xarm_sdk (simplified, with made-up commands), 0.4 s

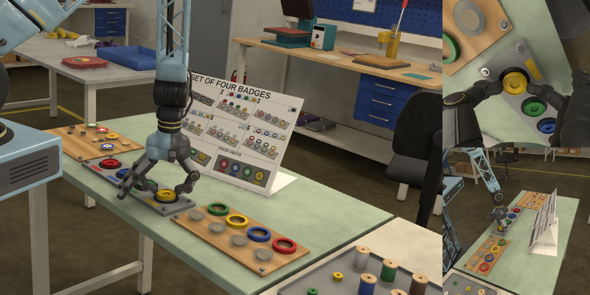R 559 -95 21, 0 0 -100, -60 80 1, 42, tips 0 -36 158, 30 113 166, 0 29 160, -30 113 166. Camera -482 -787 615, 83 43 -34, 49 -87 9
arm.set_servo_cartesian([558.8, -94.8, 21.5, 179.6, -0.1, -143.0])
arm.set_gripper_position(232)
arm.move_thumb(0.0, -36.1, 157.7)
arm.move_index(30.3, 112.8, 166.3)
arm.move_middle(0.0, 28.7, 159.7)
arm.move_ring(-30.3, 113.1, 166.1)

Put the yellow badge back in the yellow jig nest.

arm.set_servo_cartesian([558.9, -94.5, 14.8, 179.7, -0.1, -143.0])
arm.set_gripper_position(217)
arm.move_thumb(0.0, -35.2, 157.2)
arm.move_index(30.3, 113.1, 165.5)
arm.move_middle(0.0, 27.0, 159.0)
arm.move_ring(-30.3, 113.0, 166.2)
